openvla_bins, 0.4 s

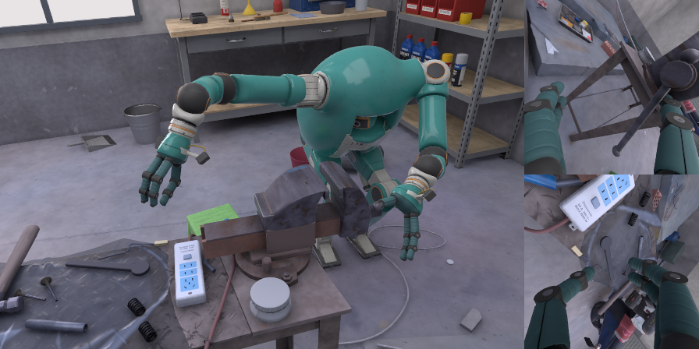R -231 52 840, -33 94 -3, -21 -10 -97, 47, tips 0 -33 146, 12 32 147, -12 31 147. L 300 144 915, -60 69 -41, -72 -68 -9, 126, tips 0 77 145, 12 -74 147, -12 -74 147. Camera 1283, -5 -86 -51

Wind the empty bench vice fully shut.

158 78 138 130 138 121 137 128 122 128 128 134 128 128 134 128 136 135 83 128 128 128 255 128 127 128 128 128 128 128 128 128
